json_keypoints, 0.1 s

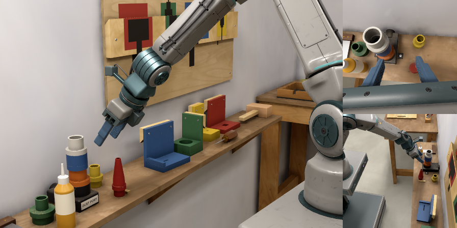R 592 159 178, 56 15 -81, 26 -96 0, 59. Camera -246 876 512, 64 -73 -25, -76 -65 -1
{"arm": {"points": [524.2, 140.7, 275.4, 581.5, 197.3, 177.9, 602.4, 120.7, 178.1]}}

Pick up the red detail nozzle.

{"arm": {"points": [512.2, 111.8, 241.0, 572.4, 164.3, 143.0, 587.9, 86.5, 143.0]}}
